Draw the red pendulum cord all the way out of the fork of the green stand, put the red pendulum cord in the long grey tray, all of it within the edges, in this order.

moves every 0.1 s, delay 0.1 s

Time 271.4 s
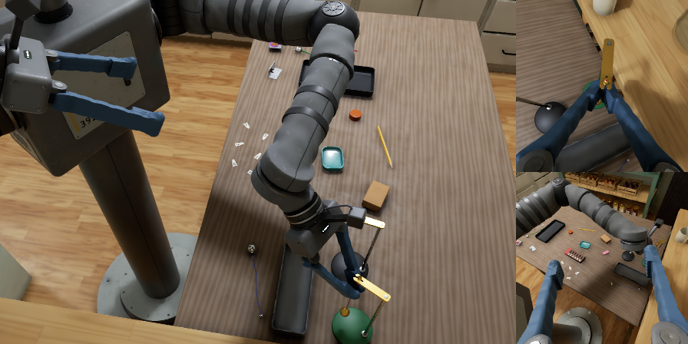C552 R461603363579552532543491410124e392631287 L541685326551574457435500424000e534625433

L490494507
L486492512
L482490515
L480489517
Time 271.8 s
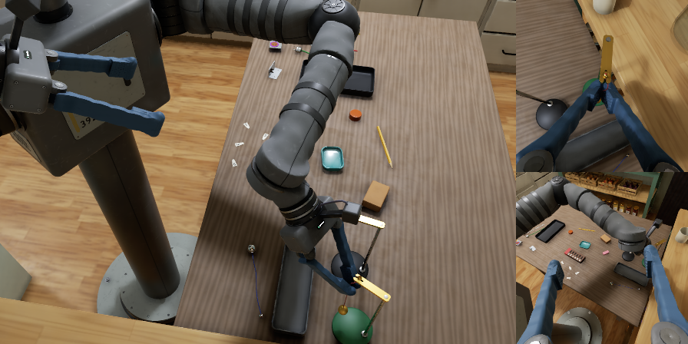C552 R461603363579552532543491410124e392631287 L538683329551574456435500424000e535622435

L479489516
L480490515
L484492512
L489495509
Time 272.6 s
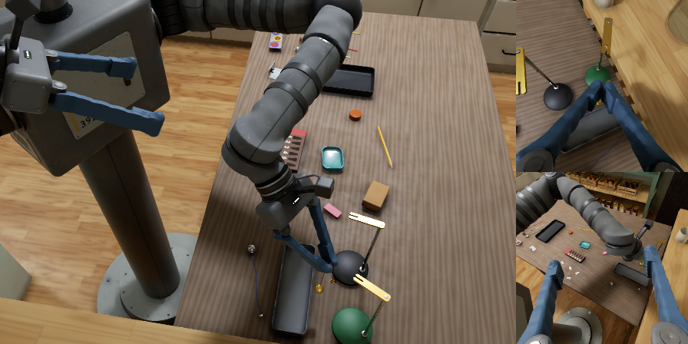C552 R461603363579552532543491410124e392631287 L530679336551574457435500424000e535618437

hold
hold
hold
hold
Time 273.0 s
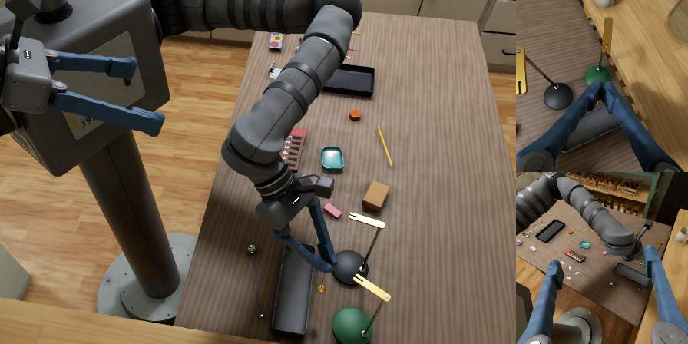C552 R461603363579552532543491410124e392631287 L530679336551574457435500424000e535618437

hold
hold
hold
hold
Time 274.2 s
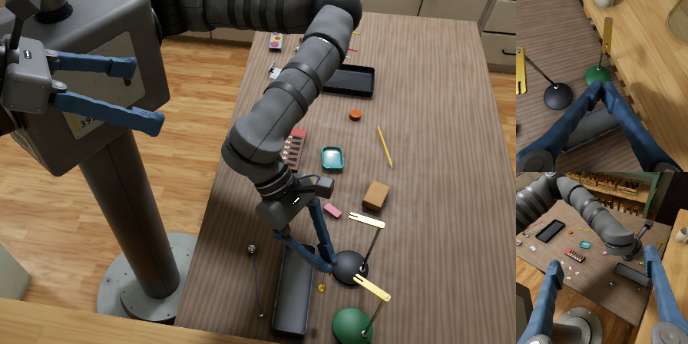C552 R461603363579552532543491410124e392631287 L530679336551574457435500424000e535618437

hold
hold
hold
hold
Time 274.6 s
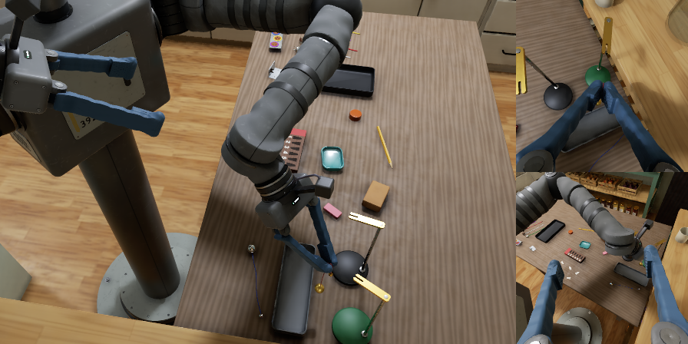C552 R461603363579552532543491410124e392631287 L530679336551574457435500424000e535618437

hold
hold
hold
hold
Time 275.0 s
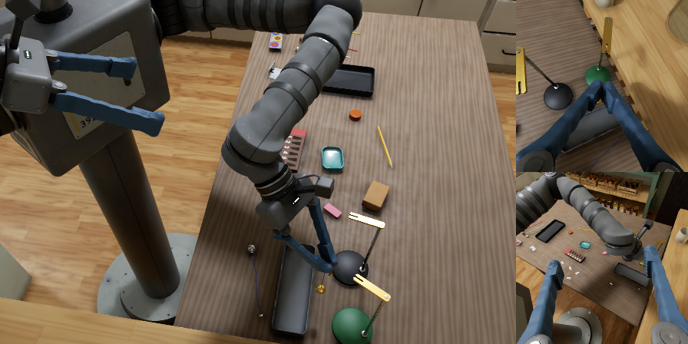C552 R461603363579552532543491410124e392631287 L530679336551574457435500424000e535618437

hold
hold
hold
hold
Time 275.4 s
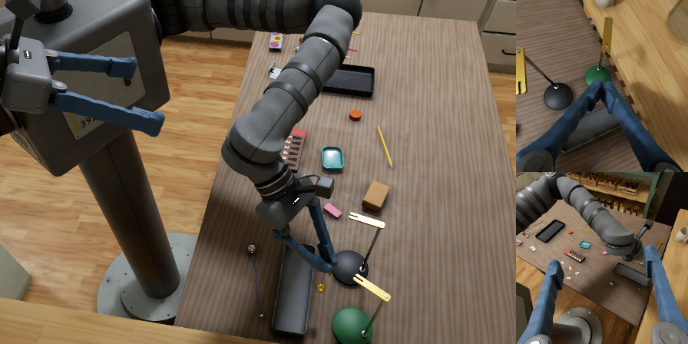C552 R461603363579552532543491410124e392631287 L530679336551574457435500424000e535618437

hold
hold
L498500500
L494502499
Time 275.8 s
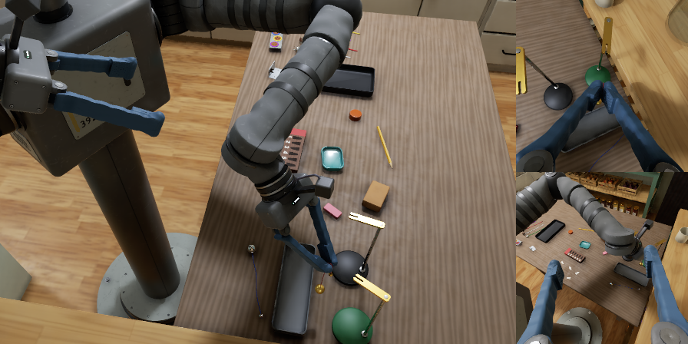C552 R461603363579552532543491410124e392631287 L530679336551574457435500424000e535618437

L488504497500501500500
L482508495500502501500
L476513492501505501500
L472518491501507501500
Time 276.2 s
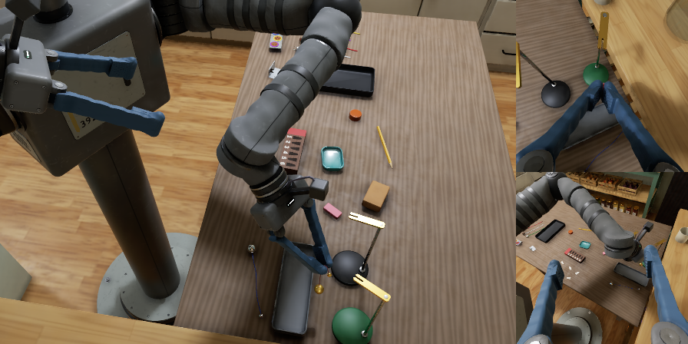C552 R461603363579552532543491410124e392631287 L526680335550575456434500425000e534619434

L472522492501509501500
L476526494501510501500
L484527497502511502500
L491526499502510502500
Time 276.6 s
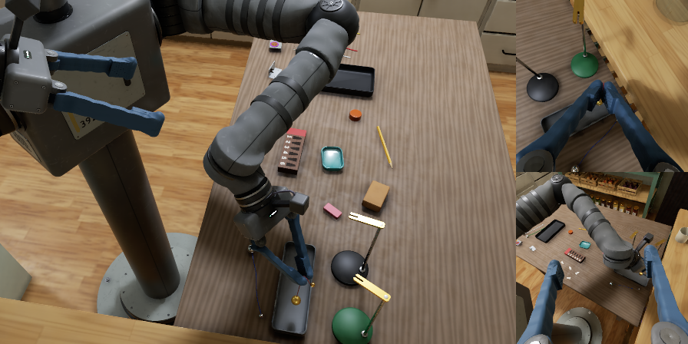C552 R461603363579552532543491410124e392631287 L518688332545576453427500431000e533624432

L497525502501509502500
L499523505501509501500e506514513
L501523510501509501500e508513518
L502522515501510501500e509512523
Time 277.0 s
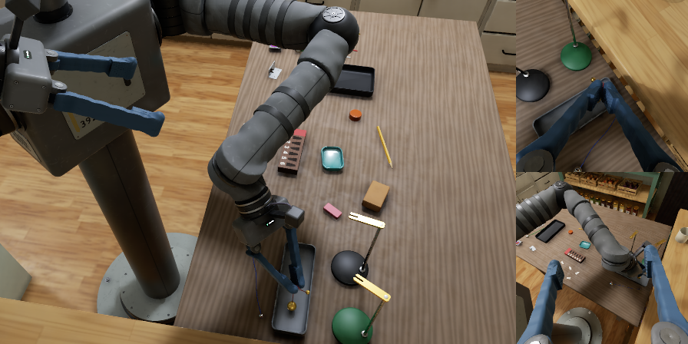C552 R461603363579552532543491410124e392631287 L516695333539577450421500439000e535629435

L503522522501510502500
L504521528501510502500
L506521531501509502500
L506523531501507501500
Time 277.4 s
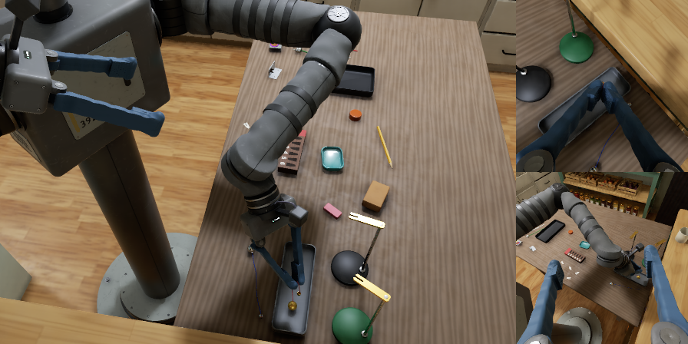C552 R461603363579552532543491410124e392631287 L517702340532578447415500448000e539633446

L506526529501504501500
L505529525
L504528521
L503525516
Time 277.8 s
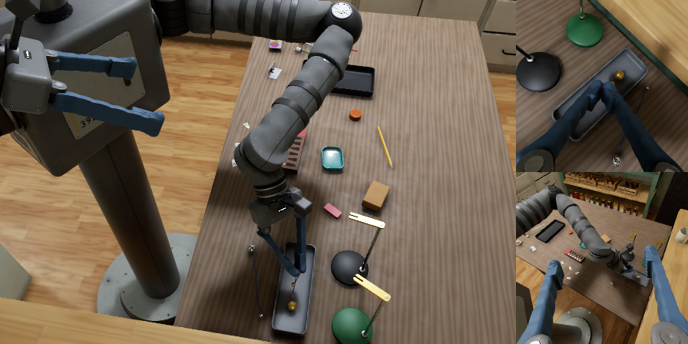C552 R461603363579552532543491410124e392631287 L519711349529579446412499452000e540639455

L502519512
L502514508
hold
hold
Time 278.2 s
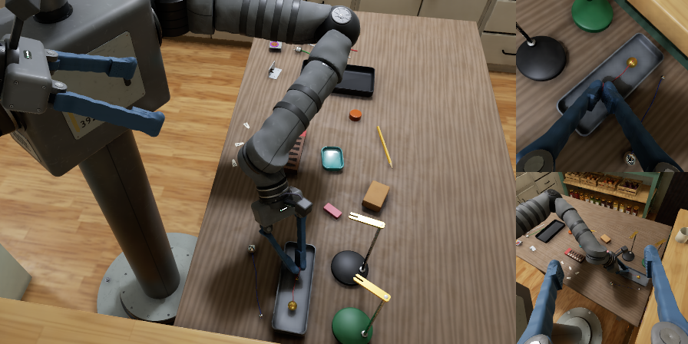C552 R461603363579552532543491410124e392631287 L520717352529579446412499452000e541642457

hold
hold
hold
hold
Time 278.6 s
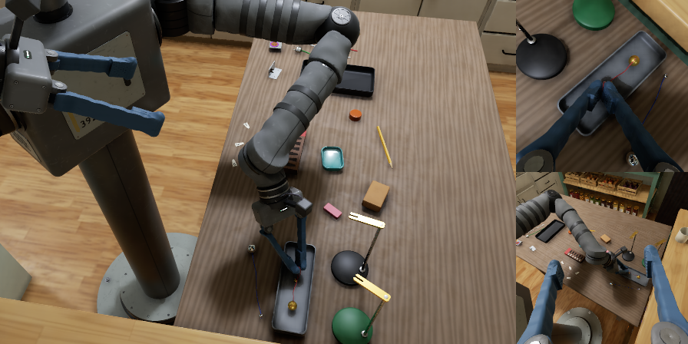C552 R461603363579552532543491410124e392631287 L520717353529579446412499452000e541642457

hold
hold
hold
hold
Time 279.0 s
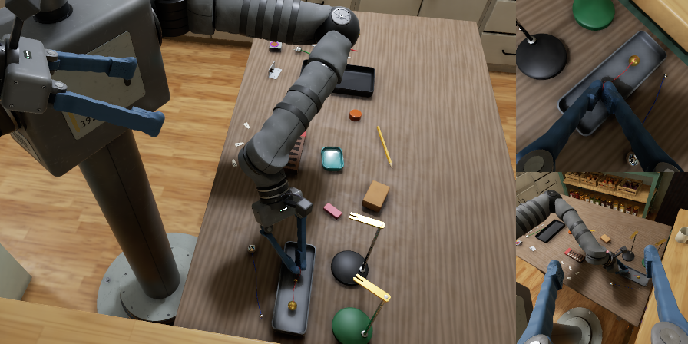C552 R461603363579552532543491410124e392631287 L520717353529579446412499452000e541642457

hold
hold
hold
hold
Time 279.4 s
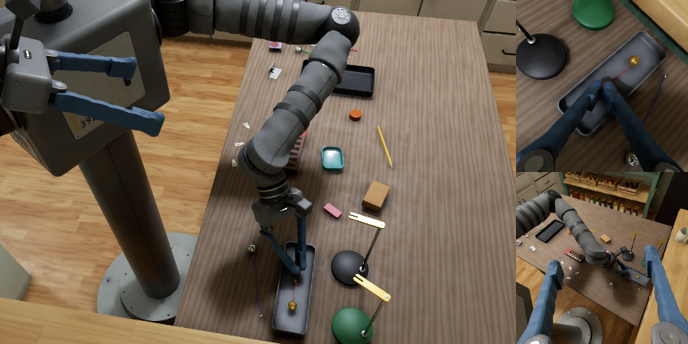C552 R461603363579552532543491410124e392631287 L520717353529579446412499452000e541642457

hold
hold
hold
hold
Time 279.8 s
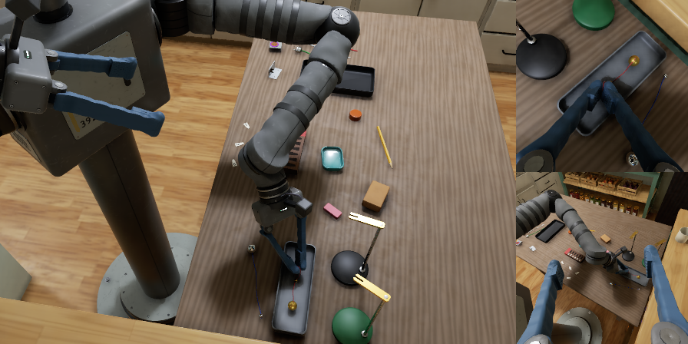C552 R461603363579552532543491410124e392631287 L520717353529579446412499452000e541642457

hold
hold
hold
hold
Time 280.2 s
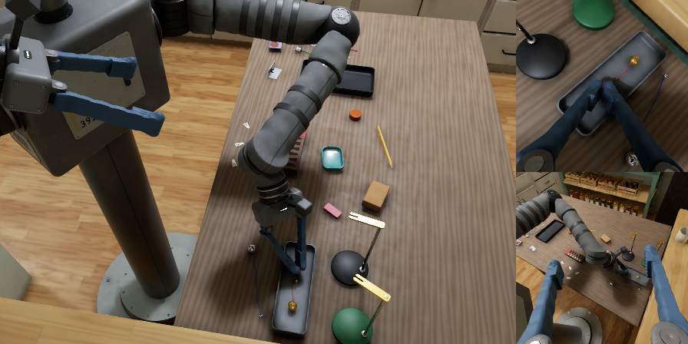C552 R461603363579552532543491410124e392631287 L520717353529579446412499452000e541642457

hold
hold
L500500500500500500522
hold
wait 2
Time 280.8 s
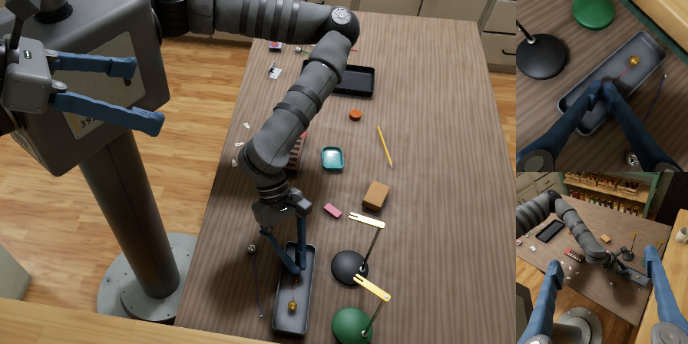C552 R461603363579552532543491410124e392631287 L520717353529579446412499452002e541642457

hold
hold
L500497500
L500490501e501490499
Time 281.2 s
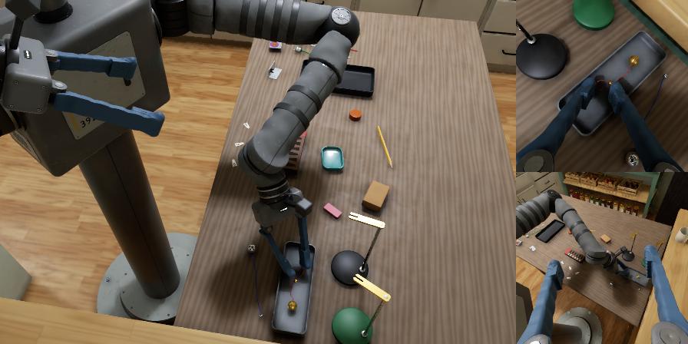C552 R461603363579552532543491410124e392631287 L520717353529579446412499452022e541642457

L498478504500500500516
L496463508
L492453514500500500540
L490448520500500500540
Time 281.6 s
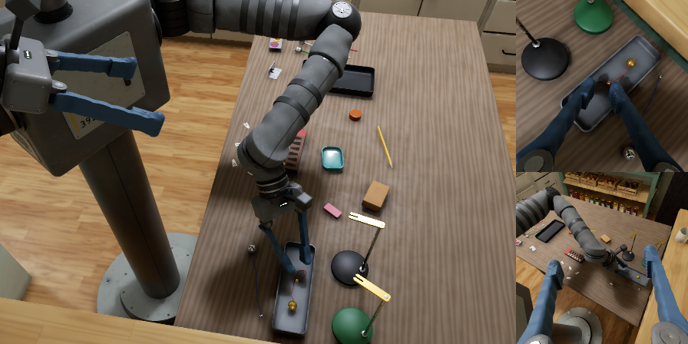C552 R461603363579552532543491410124e392631287 L519710354529579446412499452031e541636460

L489453521501500500527
L490463518e500474513
L493477512
L496488507
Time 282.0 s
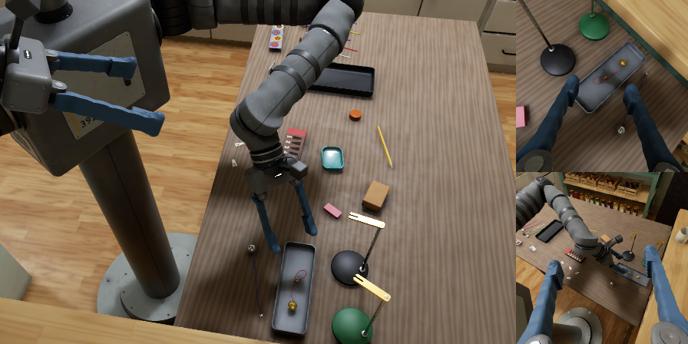C552 R461603363579552532543491410124e392631287 L516695360529579446412499452070e541627464

hold
hold
L500500500
hold
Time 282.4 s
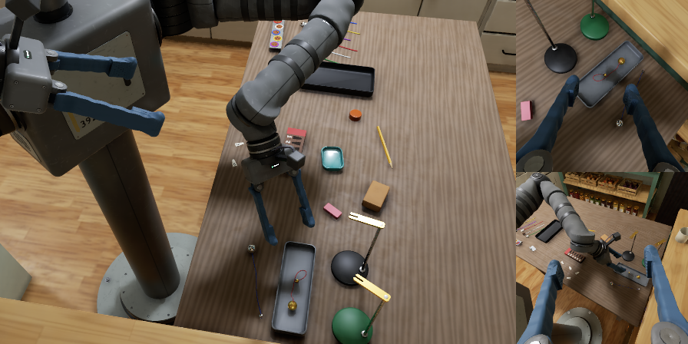C552 R461603363579552532543491410124e392631287 L515693361529580447412500452070e541626465

hold
hold
hold
hold
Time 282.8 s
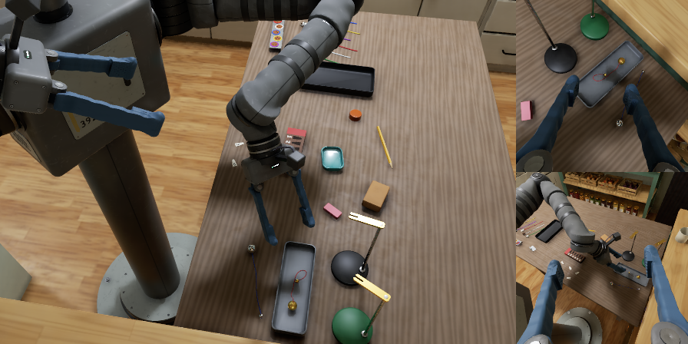C552 R461603363579552532543491410124e392631287 L515693361529580447412500452070e541626465

hold
hold
hold
hold
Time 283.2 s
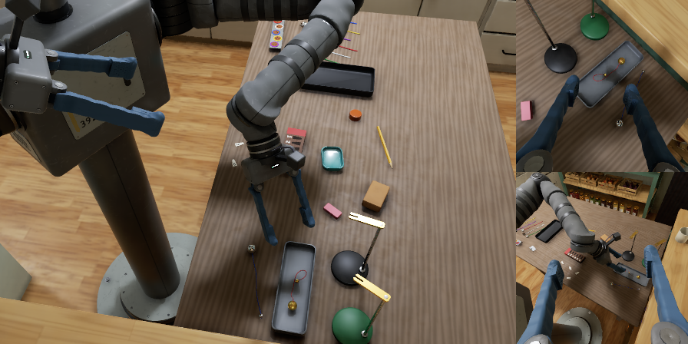C552 R461603363579552532543491410124e392631287 L515693361529580447412500452070e541626465

hold
hold
